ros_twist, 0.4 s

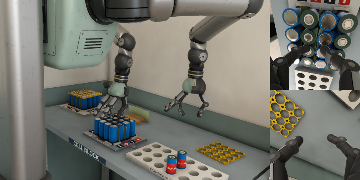R 539 -174 152, -1 1 -100, -56 83 1, 47, tips 0 -33 145, 23 101 131, 0 32 147, -23 100 132. L 378 98 103, -14 2 -99, 99 -7 -14, 18, tips 0 19 145, 23 -93 137, 0 -17 146, -23 -94 136. Base. Camera -434 -713 511, 73 64 -25, 67 -74 5

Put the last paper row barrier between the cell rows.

right_twist: {linear: {x: 0.000, y: 0.000, z: 0.000}, angular: {x: 0.00, y: 0.00, z: 0.00}}
right_gripper: {position: 0.047}
right_thumb: {thumb_x: 0.000, thumb_y: 0.000, thumb_z: 0.000}
right_index: {index_x: 0.000, index_y: 0.000, index_z: 0.000}
right_middle: {middle_x: 0.000, middle_y: 0.000, middle_z: 0.000}
right_ring: {ring_x: 0.000, ring_y: 0.000, ring_z: 0.000}
left_twist: {linear: {x: 0.043, y: 0.019, z: 0.070}, angular: {x: 0.00, y: 0.00, z: 0.00}}
left_gripper: {position: 0.020}
left_thumb: {thumb_x: 0.000, thumb_y: -0.002, thumb_z: 0.000}
left_index: {index_x: 0.000, index_y: -0.008, index_z: -0.007}
left_middle: {middle_x: 0.000, middle_y: 0.000, middle_z: 0.000}
left_ring: {ring_x: 0.000, ring_y: -0.002, ring_z: -0.003}
cmd_vel: {linear: {x: 0.000, y: 0.000}, angular: {z: 0.000}}
